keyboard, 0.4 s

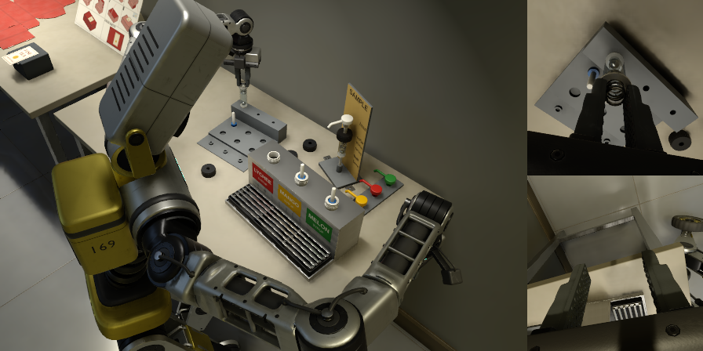R 273 819 504, 0 100 0, -76 0 -65, 50. L -69 902 1301, 0 100 0, 98 0 -18, 18. Base. Camera 1062, 0 72 70, 100 0 0

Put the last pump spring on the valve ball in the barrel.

L> f1 z15
